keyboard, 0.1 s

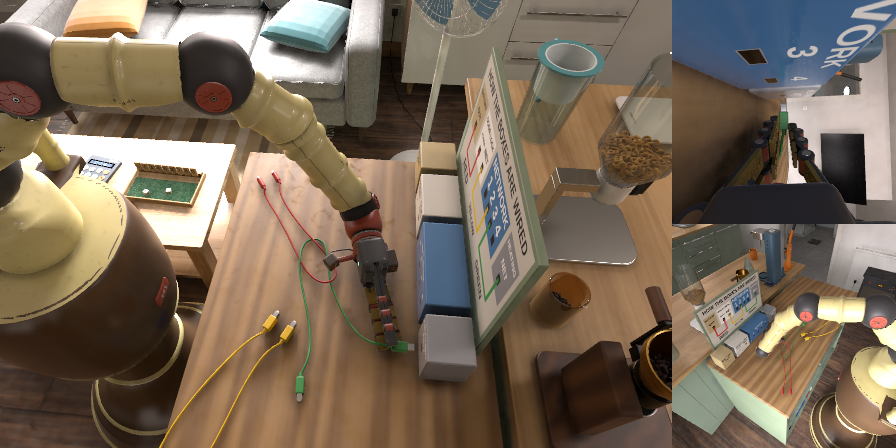R 86 727 274, 16 8 -98, 0 -100 -8, 13. Base. Camera 768, -1 81 58, 100 1 0

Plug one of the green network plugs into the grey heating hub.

> d3 x13
